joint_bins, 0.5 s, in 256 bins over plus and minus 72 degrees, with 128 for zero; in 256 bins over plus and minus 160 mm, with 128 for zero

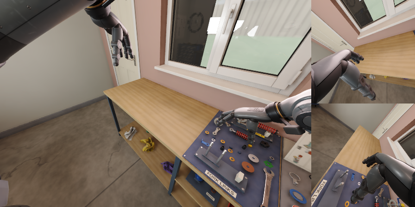R joints 1 85 16 134 97 -68 3, 467 -265 226, 0 1 -100, 75 66 1, 96, tips 17 -13 122, 29 106 123, 6 107 125, -18 107 121. L joints 101 80 -52 111 93 -97 56, 529 194 481, 0 0 -100, -100 0 0, 96, tips 17 13 122, 29 -106 123, 6 -107 125, -18 -107 121. Torso joints 602. Base. Camera 139 13 568, 80 12 -58, 15 -99 0

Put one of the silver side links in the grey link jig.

128 128 128 128 128 128 128 255 128 128 128 128 128 128 128 128 128 128 128 128 128 127 128 128 128 128 128 255 128 128 128 128 128 128 128 128 128 128 128 128 128 150 126 111
